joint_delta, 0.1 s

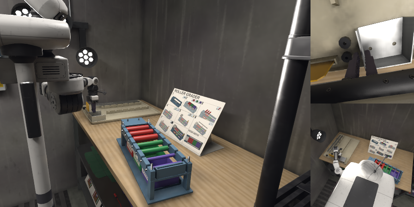R joints -102 89 91 72 91 89 29, 490 570 56, 0 0 -100, 1 -100 0, 13. Torso joints 638. Base. Camera 126 -865 516, 51 82 -27, 85 -52 4

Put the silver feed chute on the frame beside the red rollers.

R500489509499508487500500 B500500500
